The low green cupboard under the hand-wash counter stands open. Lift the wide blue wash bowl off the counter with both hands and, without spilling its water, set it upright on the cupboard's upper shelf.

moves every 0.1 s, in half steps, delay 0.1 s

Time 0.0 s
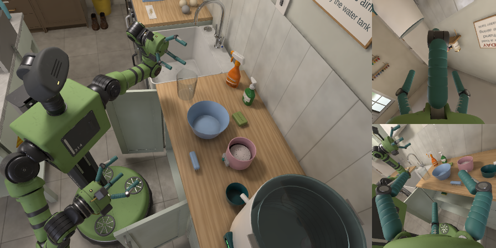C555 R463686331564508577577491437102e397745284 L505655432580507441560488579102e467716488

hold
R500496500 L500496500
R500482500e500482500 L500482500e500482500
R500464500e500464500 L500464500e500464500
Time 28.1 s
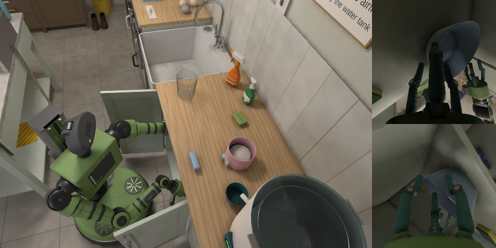C555 R529851369579560488440580501053e433820326 L555848420500585448541452422054e485809460

R458480495499514498500 L377496480489518504500e423546566
R455484492499514498500 L371496480487518504500e420538564
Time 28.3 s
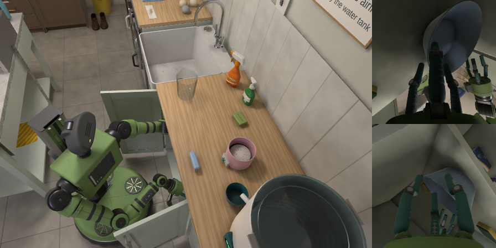C555 R525849368579559485441581503053e432821325 L546848418497584445537450422054e479814466

R449490487499518496500 L368498478489516504500e418534559
R442492483501520496500 L368498478489516504500e418530550
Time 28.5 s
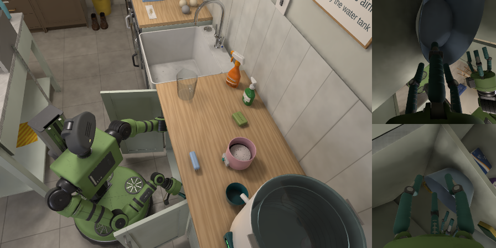C555 R521847367579558481441581506053e431823325 L535848417494582443534448422054e472817471

R437496481501520496500 L371498480491514503500e417528542
R436496479501520496500 L371500480493512504500e417528536
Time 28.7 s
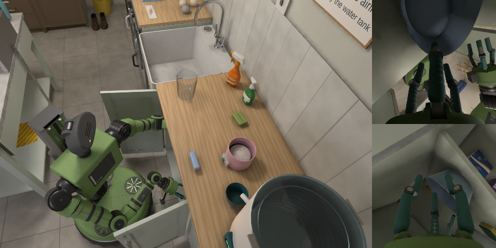C555 R516847366579557477443582509053e429825324 L524848415491580441531445422054e464819476

R436498479499518498500 L371500480493508504500
R441498482499516498516 L377500480495508504515
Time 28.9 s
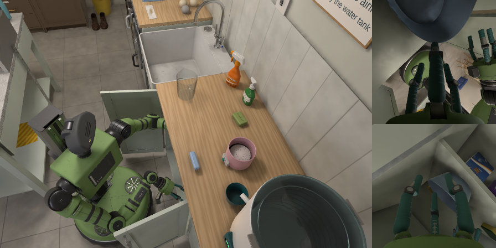C555 R511846364578556472445582513053e427827323 L513847413488579440528444422054e457821478

R451500485499512498500 L391500482495506504500
R460500488499508498528 L411500485494506502528
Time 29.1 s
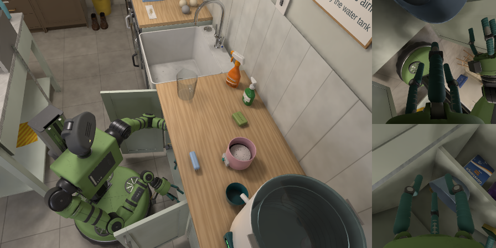C555 R505846363577556469446583515063e425829322 L502847412486578439527443422064e450823481

R472502490499506498500 L436500490
R479500492500504500500 L460500492
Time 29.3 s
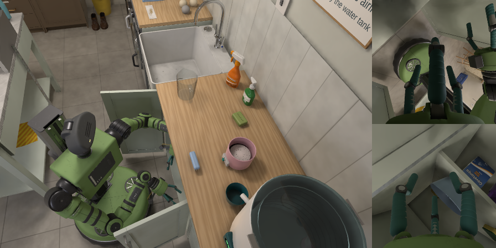C555 R502846362577555467447583516083e423830321 L494847410485577438526442423084e445824481

R488500496 L480500496499502503500
hold
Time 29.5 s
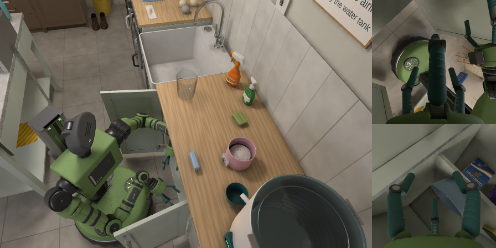C555 R500846361576555466447583517083e423830321 L491847410485576437526442423084e443825482

hold
hold
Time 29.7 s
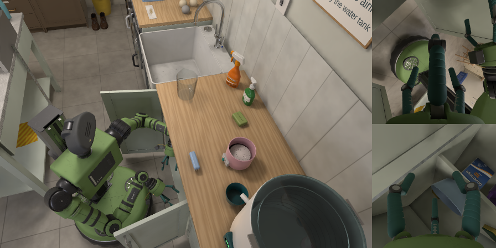C555 R500846361576555466447583517083e423830321 L491847410484576437526442423084e443825482

hold
hold
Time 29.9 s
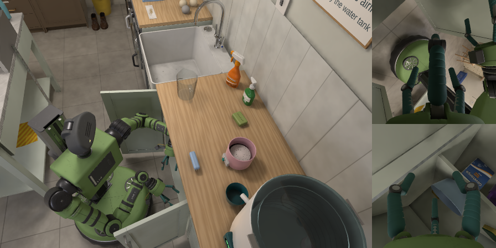C555 R500846361576555466447583517083e423830321 L491847410484576437526442423084e444825482

hold
hold
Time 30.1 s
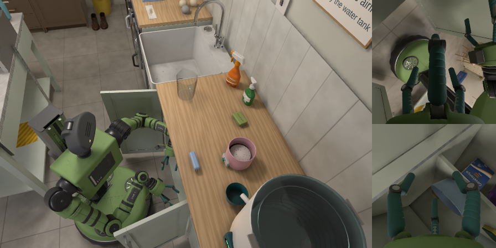C555 R500846361576555466447583517083e423830321 L491847410484576437526442423084e444825482

hold
hold
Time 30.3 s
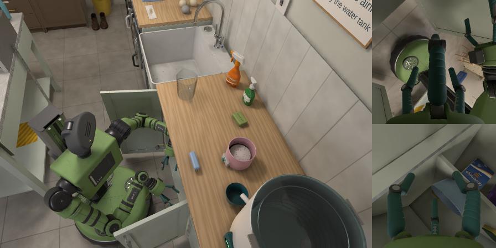C555 R500846361576555466447583517083e423830321 L491847410484576437526442423084e444825482

hold
hold
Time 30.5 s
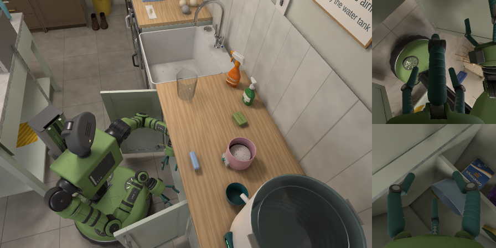C555 R500846361576555466447583517083e423830321 L491847410484576437526442423084e444825482

done
